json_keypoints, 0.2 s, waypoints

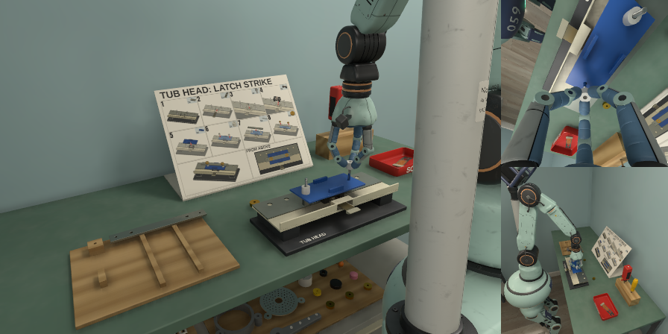R 300 -39 121, 1 0 -100, 100 1 1, 12, tips 0 -13 146, 13 7 146, -12 7 146. Base. Camera -234 500 422, 82 -43 -39, -48 -88 -4
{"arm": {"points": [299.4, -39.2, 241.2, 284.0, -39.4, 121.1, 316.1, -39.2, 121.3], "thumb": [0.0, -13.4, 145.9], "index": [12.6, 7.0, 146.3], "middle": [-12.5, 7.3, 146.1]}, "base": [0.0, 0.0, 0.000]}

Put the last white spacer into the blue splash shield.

{"arm": {"points": [299.4, -39.2, 229.2, 290.1, -39.3, 109.2, 310.1, -39.3, 109.3], "thumb": [0.0, -6.3, 142.8], "index": [2.6, 1.7, 141.2], "middle": [-2.5, 2.0, 141.1]}, "base": [-0.1, 0.0, 0.000]}
